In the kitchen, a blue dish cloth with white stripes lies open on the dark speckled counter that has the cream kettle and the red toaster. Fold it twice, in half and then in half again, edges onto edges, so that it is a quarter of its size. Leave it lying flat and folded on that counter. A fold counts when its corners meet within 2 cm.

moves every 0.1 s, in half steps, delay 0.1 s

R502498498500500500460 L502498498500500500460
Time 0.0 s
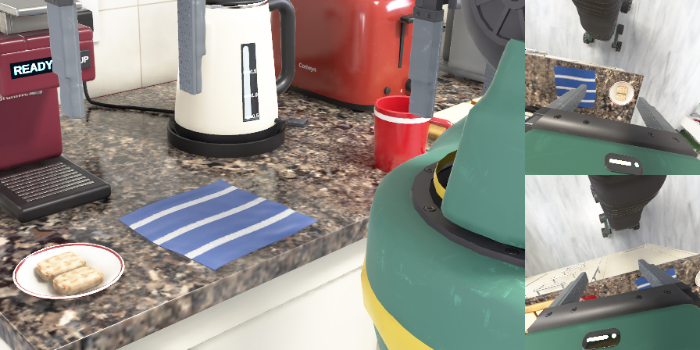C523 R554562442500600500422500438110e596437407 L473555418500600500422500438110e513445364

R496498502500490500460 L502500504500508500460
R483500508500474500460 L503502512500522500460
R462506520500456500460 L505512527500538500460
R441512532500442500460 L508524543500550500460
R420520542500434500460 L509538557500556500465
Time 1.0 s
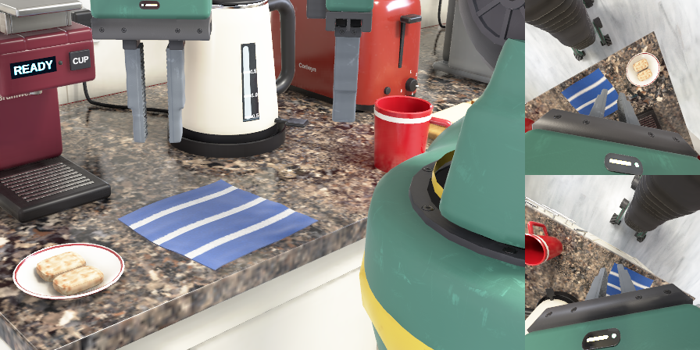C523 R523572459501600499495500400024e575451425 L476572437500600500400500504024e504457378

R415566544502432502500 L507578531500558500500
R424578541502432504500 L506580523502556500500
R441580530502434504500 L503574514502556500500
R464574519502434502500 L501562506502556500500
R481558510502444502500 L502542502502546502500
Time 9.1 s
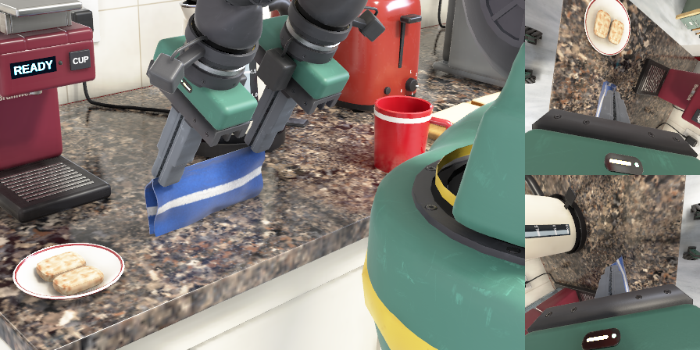C523 R502586471465587534563549440002e579470450 L477586445465587534438451561002e500461379

R536540461514502517500 L538540463517498516500
R536538461513502515500 L540540464515498513500
R534534465509500509500 L537534467509500509500
R529526471506500505500 L533526473
R522518478 L524518478502500500500
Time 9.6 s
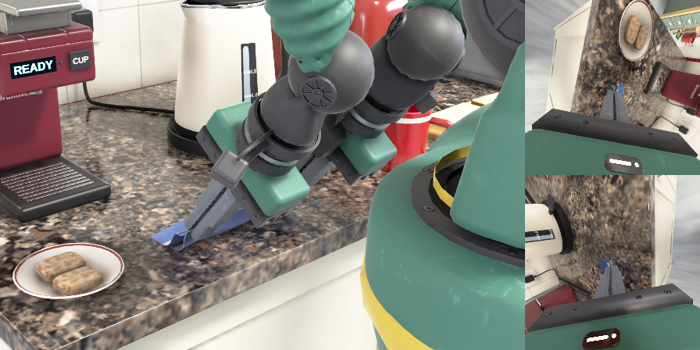C523 R511597461454577544555563446002e579481457 L486597436454577544445436554002e494472385

R516510483 L516510483
R509504489 L509504489
R505500494 L503500494
hold
hold
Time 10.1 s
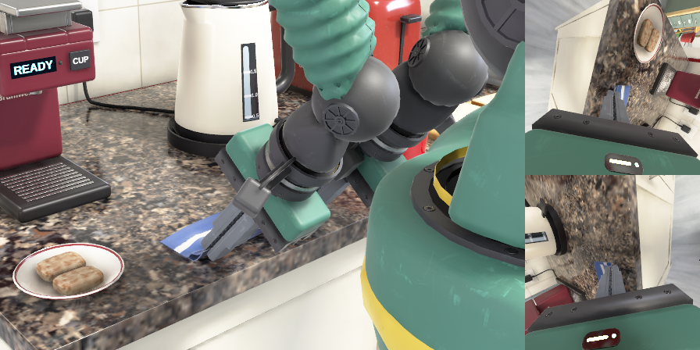C523 R514600458454577545555564446002e579485459 L490600432454577545445436553002e494476387

hold
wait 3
R502494498500500500512 L502496498500500502512
R502492496 L504492496
R507488491 L509486491498500500500
R513480487496500498500 L513480487498498496500
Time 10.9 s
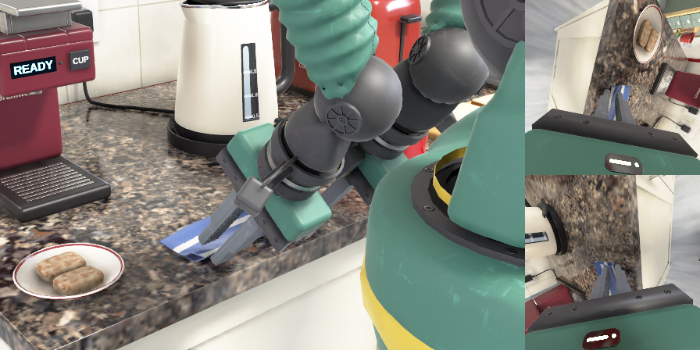C523 R515600457454577545555564446014e579484458 L490600432454577545445436554014e494476387

R519460488493500491500 L513470489501488488500
R525440492489500487500 L513460493504476478500
R531422507485500485500 L510458503505464468500
R538412522484500482540 L509462515504456462526
R541416532484500482540 L507472527503454464500
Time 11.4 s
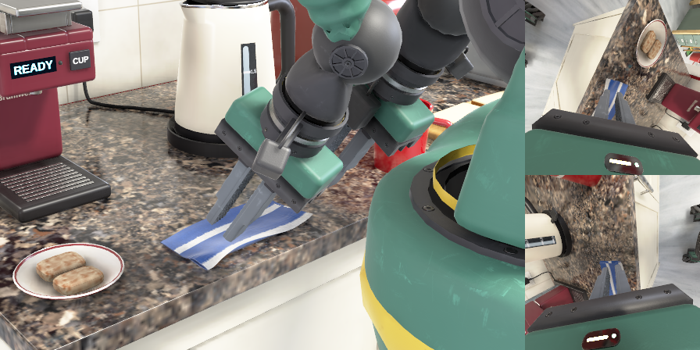C523 R521586457462584538561553441014e586467452 L493592431460584538425447539014e495466381

R539428538485500485540e540418423 L507482531503458468500
R538438544485500487540e545450454 L505488533501460470500
R544446548485500487540e561478492 L506494537501456470500
R548456547483500486540 L508500539499450470500
R543470536483500484535 L508506541497446470500
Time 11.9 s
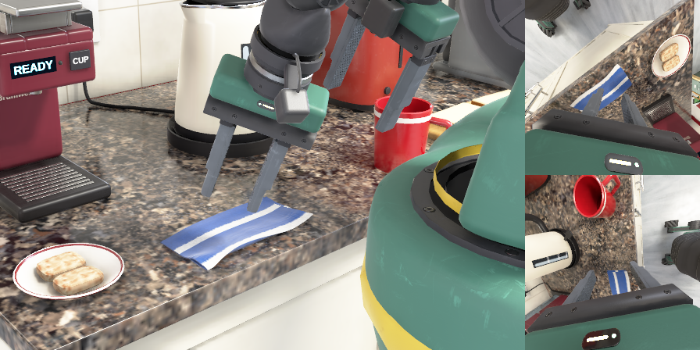C523 R532570468474593526567537435083e599449437 L494588440473593526404471503040e496463378

R532482521485500487500 L510512539495444469500
L509518535493442471500
R504496498 L507524529491442473500
R500496498500500498500 L506526519490442475500e478562524
L507524509490444477500e480558520
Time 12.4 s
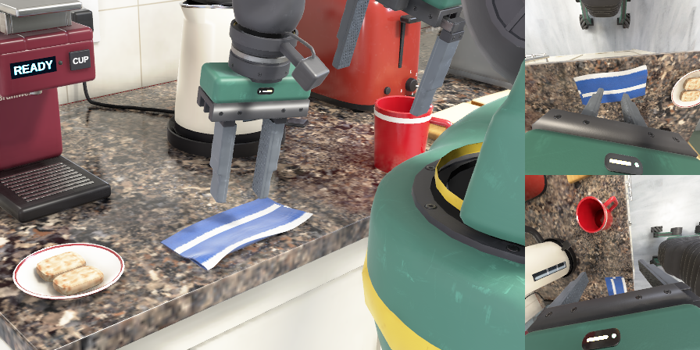C523 R537567472481596518569526433110e608451442 L496593450487599511409493459040e491475384

L506516501490452483500
L504510496491464487500
L502504496495480493500
hold
hold
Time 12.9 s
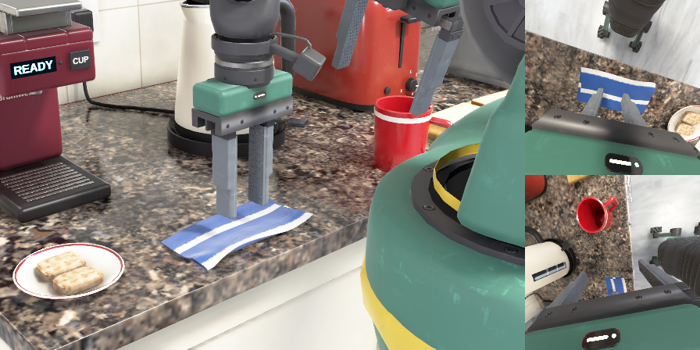C523 R537567472482597518569526433110e608451442 L497597451500600500430500428040e488484387

hold
hold
R500498496
R498498496
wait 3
L496506498
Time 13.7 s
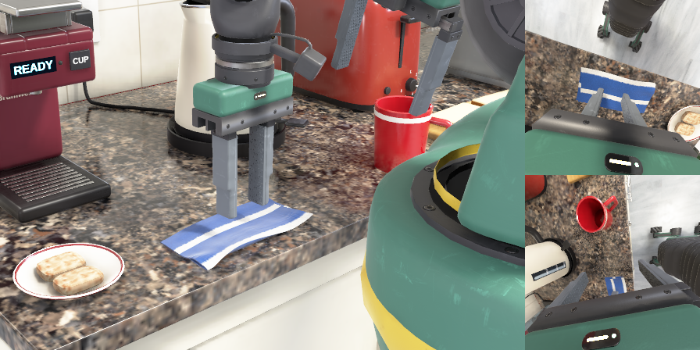C523 R537567472482597518569526433110e608451442 L497597451500600500430500428040e488484387

L490522499
L488530499
L492528499502498500500
L498518498
L500508498
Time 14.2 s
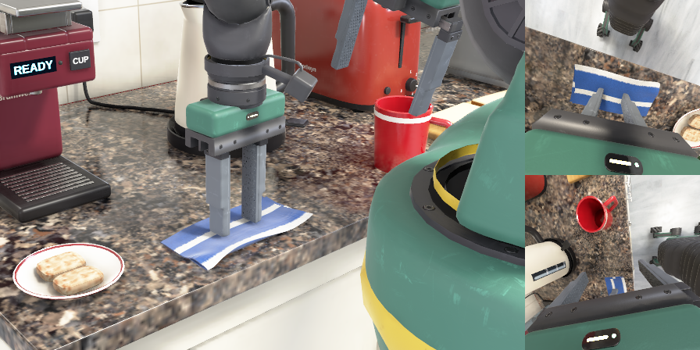C523 R537567472482597518569526433110e608451442 L495604451500600500431500428040e487488388

L500504496
hold
hold
L500504498500500500492
hold
